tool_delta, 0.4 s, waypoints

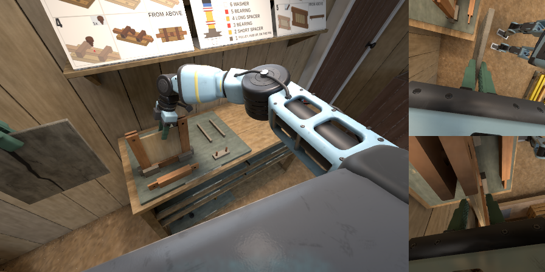R -173 433 448, -29 95 -16, 49 0 -87, 34. L -331 187 177, 21 97 12, 49 0 -87, 8. Base. Head -20 45. Camera 659, 0 71 71, 100 0 0

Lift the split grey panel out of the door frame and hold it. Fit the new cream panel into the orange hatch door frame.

R492500479500499500501 L500500499500500499492 B500500500 E501500
